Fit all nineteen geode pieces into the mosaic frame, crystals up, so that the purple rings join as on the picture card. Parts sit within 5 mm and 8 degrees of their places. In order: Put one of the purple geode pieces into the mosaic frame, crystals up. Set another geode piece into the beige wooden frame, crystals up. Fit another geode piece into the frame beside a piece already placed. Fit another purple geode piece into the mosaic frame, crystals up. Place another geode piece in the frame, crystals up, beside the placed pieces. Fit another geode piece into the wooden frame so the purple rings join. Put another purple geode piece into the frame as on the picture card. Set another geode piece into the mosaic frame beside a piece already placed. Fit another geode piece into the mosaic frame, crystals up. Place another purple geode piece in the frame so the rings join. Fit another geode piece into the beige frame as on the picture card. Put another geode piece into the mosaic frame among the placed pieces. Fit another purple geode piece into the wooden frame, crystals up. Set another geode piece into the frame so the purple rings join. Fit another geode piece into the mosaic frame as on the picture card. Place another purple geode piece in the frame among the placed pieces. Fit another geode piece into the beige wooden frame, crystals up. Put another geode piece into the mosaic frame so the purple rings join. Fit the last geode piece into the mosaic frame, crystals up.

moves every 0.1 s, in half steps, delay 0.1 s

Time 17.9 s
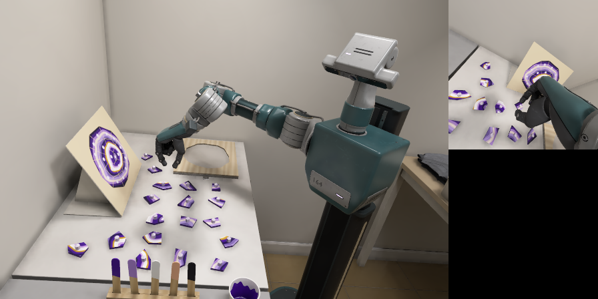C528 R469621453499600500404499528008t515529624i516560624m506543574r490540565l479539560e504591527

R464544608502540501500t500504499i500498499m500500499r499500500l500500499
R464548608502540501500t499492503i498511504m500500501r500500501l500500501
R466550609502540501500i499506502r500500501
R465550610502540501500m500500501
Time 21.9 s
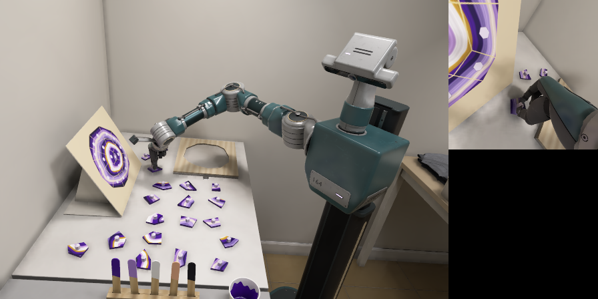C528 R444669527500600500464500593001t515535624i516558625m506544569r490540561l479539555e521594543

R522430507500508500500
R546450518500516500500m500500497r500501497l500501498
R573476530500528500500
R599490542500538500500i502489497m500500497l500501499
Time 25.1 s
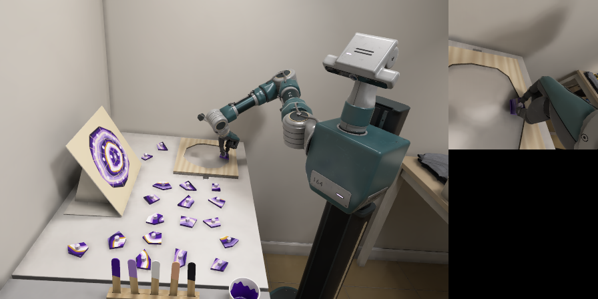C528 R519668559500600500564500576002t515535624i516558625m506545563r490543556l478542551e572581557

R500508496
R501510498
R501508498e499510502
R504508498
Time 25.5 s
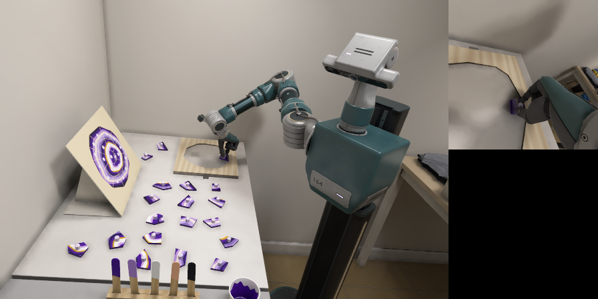C528 R519669559500600500567500574002t515535624i516558625m506545563r490543556l478542551e571581557

R504508498
hold
hold
R499500497
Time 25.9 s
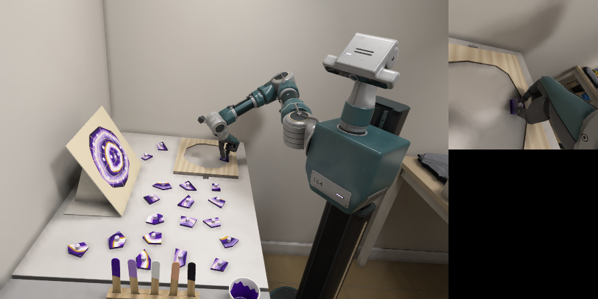C528 R520671559500600500567500574002t516535624i516558625m506545563r490543556l478542551e571583557

hold
Rt501512496
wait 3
R501498498t500506498i501494498
R501496498t500499500i500499500
Ri500501500
R499494497t501499500i500502500
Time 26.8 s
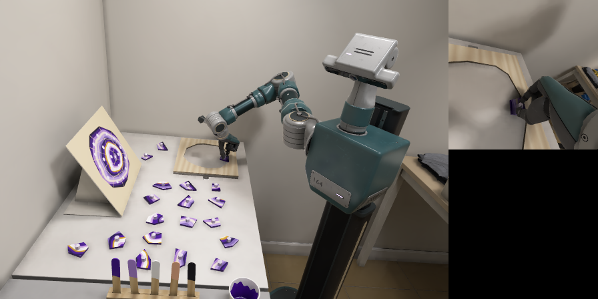C528 R520670559500600500567500574004t515533625i516559626m506545563r490543556l478542551e571582557

R499492497t501499500i500502500
R500490500t500498500i499503500
R500480500502500501500t500496500i499504500
R498468499t500497500m500498503r500499504l500499503
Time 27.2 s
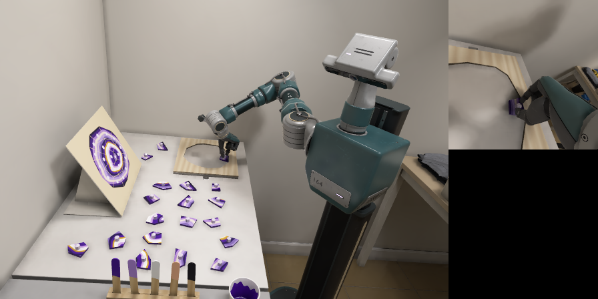C528 R520669559500600500567500574006t516532625i515561626m506545563r490543556l478542551e572582557

R494456498500496500500t500498500m500499503
R483452504500492500500m500499507r500498507l501498506
R457464511500480500500l500499503
R427482517500466500500m500500503r500500504l500500503
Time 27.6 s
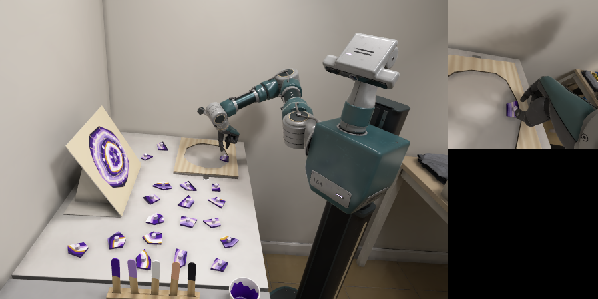C528 R516659560499600500562500579010t515530625i515564626m507544569r490541562l478540556e573579557

R398496525501454498500m500500502r500500502l500500502e446510503
R382498529501444498500m500500502r500500502
R373498530500440500500
R372498532502440501500m500500502r500500502l500500501
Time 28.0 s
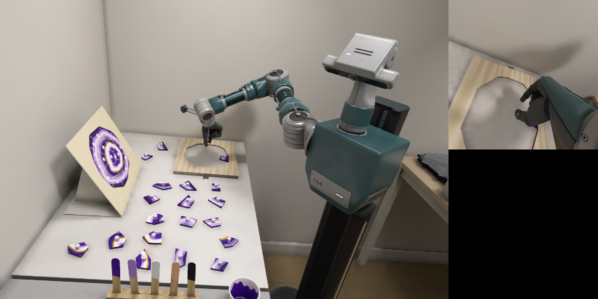C528 R495659566500600500533500594010t515530625i515564626m507544571r490541565l478540558e564580557

R371498534501438503500m500500502
R371500534499438502500
R371500534500438500500m499500502
R373500530502440501500l501499501
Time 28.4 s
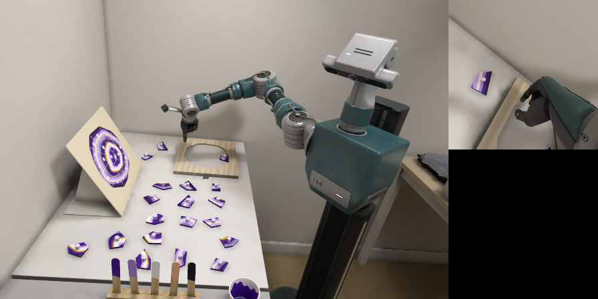C528 R465659574501600499485501599010t515529625i515564626m507543574r490541566l478540559e548584555

R386504529501446503500
R404510524501454503500
R434520517501468503500
R463528509501480503500
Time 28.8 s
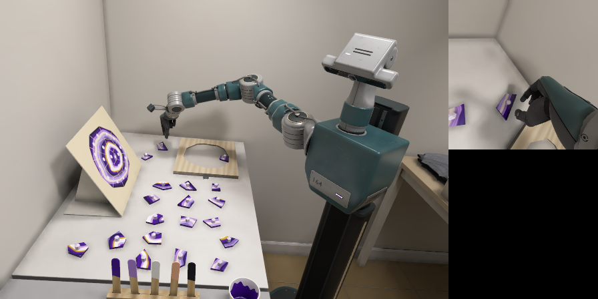C528 R446660579501600500455500589010t515530625i515564626m506543574r490541566l479539560e538587552

R486526503
R497520501
R501510498
hold
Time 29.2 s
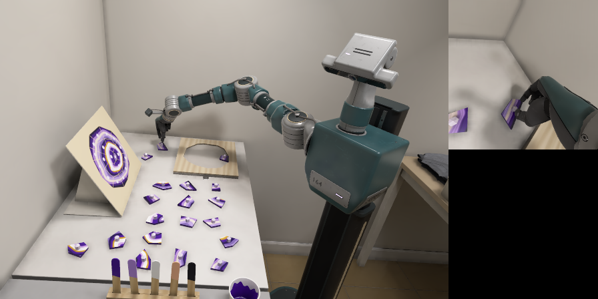C528 R442665580500600500450500587010t515529625i515564626m506543574r490541566l479539560e534589550

R504500498
hold
R503502499
R502512497
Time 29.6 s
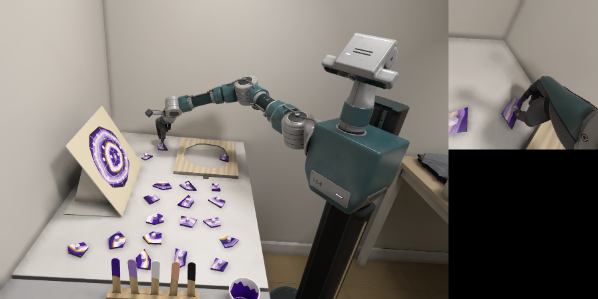C528 R443666580500600500450500587010t515529625i515564626m506543574r490541566l479539560e534589550

R503524495t500503500i501496500
R503528495t500506500i501494500
R504526498i501494500
R503518499t499505500i500494500
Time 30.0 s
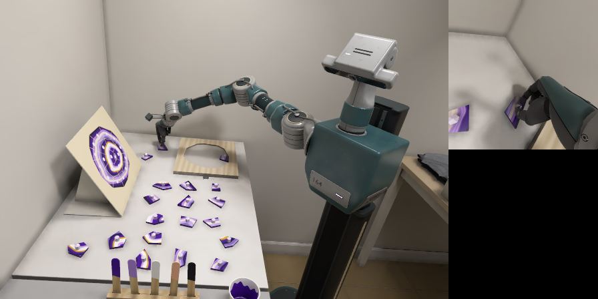C528 R443671580500600500450500587003t516534625i516560626m506543574r490541566l479539560e532590549

R504510498t500502499i500497499
R502504497t500507498i501492498m500500499r500500499l500500499
Rt501511496i502489496m501500497r500500497l500500497
R501502498t501513496i502488496l501500497
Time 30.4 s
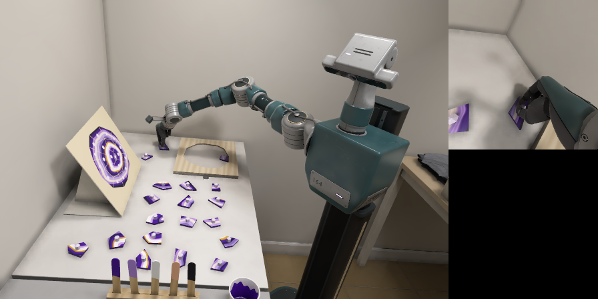C528 R443673580500600500450500587000t515536624i516556625m506543574r490541566l479539559e531590549

Rm500500497r500500497
Rt501507498i501494498m500500497l501500498
R504498498t500503499i500498499m500500499l500500499
R504496498t500495500i499506500m500500502r500500502l500500501
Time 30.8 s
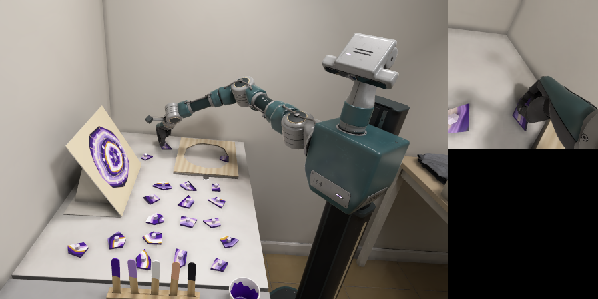C528 R443673580500600500450500587000t515541623i517551624m506544570r490541562l479539556e531590549

R501494498t500490501i499511501m500500502
R501494498t500490501i499511501m500500502
R502494497i499508501m500500502r500500502l500500502
R504492498
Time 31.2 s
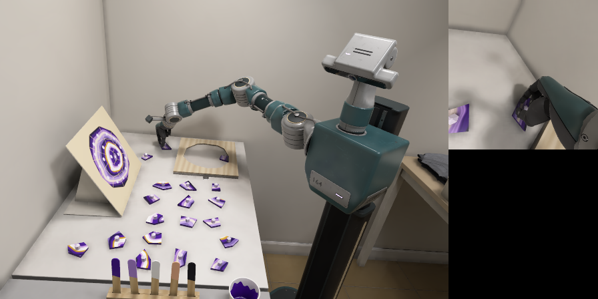C528 R443672580500600500450500587007t515531624i516563625m506544573r490540565l479539558e532590549

R501486498l500500502
R503478499m500500501e505506503
R503474499
R503474499
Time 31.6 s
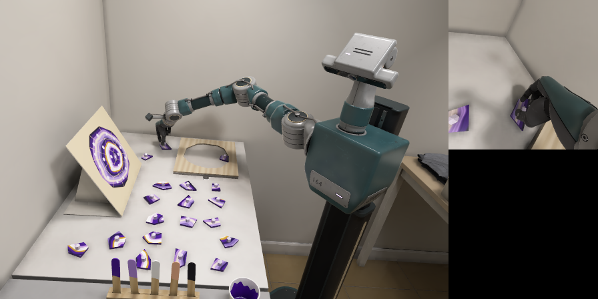C528 R443669580500600500450500587009t515530624i515564625m507544574r490540566l479539559e534590550

R501480498
R502488497
R502494497
hold
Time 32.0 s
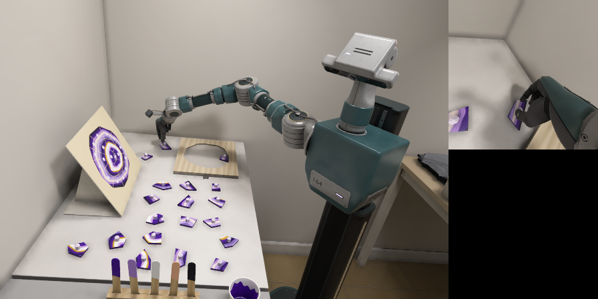C528 R443666579500600500450500587009t515530624i515564625m507544574r490540566l479539559e534590550

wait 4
R504498498
hold
hold
R503498499
hold
R504500500500498500500
R506504502500496500500
R511506505500494500500
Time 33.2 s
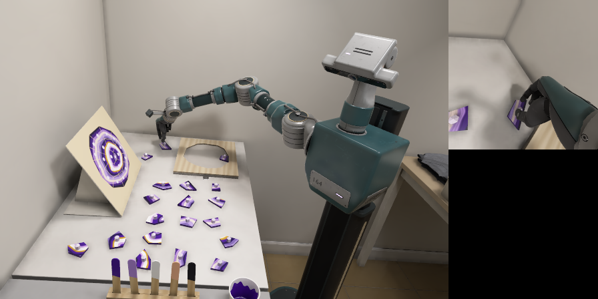C528 R443666580500600500450500586009t515530624i515564625m507544574r490540566l479539559e535590551

R515506507500490500500
R517506506500488500500
R514508504500490500500
R508512503500494500500t500504500i500496500
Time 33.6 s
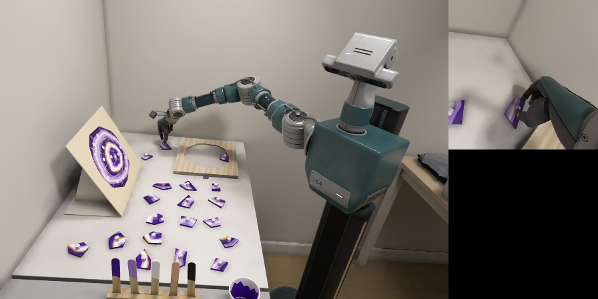C528 R446668581500600500444500583009t515530624i515564625m507544574r490540566l479539559e538589552

R504522500
R501526498i500496500
R501518498t500503500i501496500
R502508497t500498500i501496500
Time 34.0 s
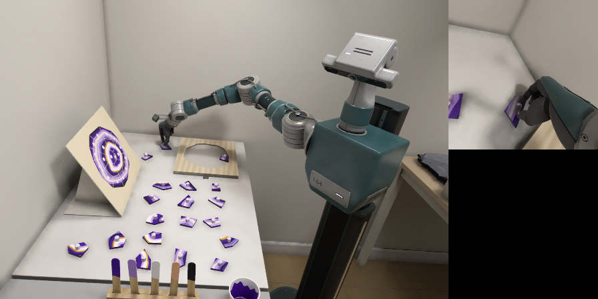C528 R446673582500600500442500581004t515533624i516560625m507544574r490540566l479539559e536589551

Rt500499500i500499500
Rt500504499i500496499m500500499r500500499
Rt501509498i501492497m500500497r500500497l500500498
Rt501512497i502489496l501500497
